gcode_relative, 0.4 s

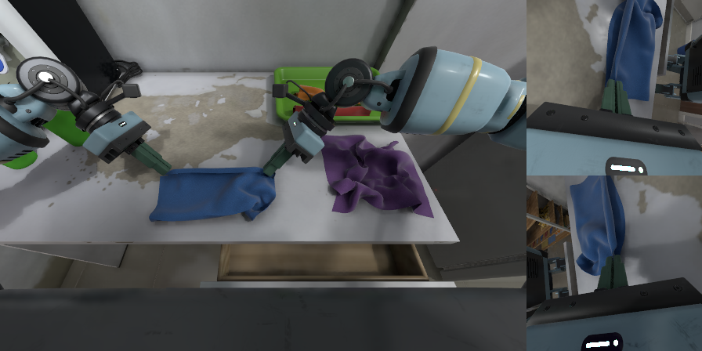R 469 -15 158, -30 61 -73, 93 0 -38, 2. L 472 220 157, -29 -61 -73, -93 -1 37, 2. Base. Head 0 57. Camera 234 0 496, 54 0 -84, 0 -100 0

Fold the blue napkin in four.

T1 G91 G1 X3.5 Y1.5 Z14.5 A-0.5 B-1.5 C0.0 S3.9
T2 G91 G1 X2.9 Y0.9 Z15.4 A0.4 B-1.5 C0.0 S3.8
